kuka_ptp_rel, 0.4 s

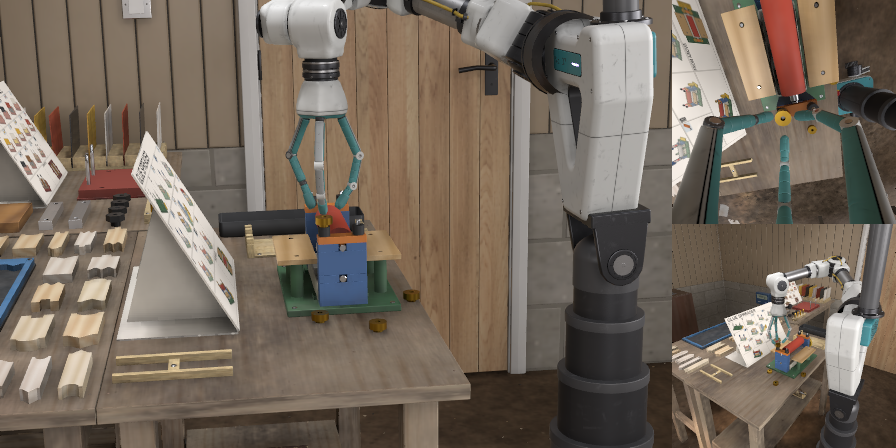R joints 124 53 -119 118 -75 79 103, 418 -176 184, 0 1 -100, -72 69 0, 38, tips 0 -25 199, 22 12 199, -22 14 199. Torso joints 331. Base. Camera 634 1594 588, -13 -96 -24, -99 14 -2

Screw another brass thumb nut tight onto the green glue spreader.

PTP_REL {A1 -3.96, A2 -4.61, A3 3.52, A4 1.55, A5 -1.22, A6 -1.20, A7 -22.21}
GRIP(39.7)
SET_thumb({thumb_x 0.0, thumb_y -1.2, thumb_z 0.0})
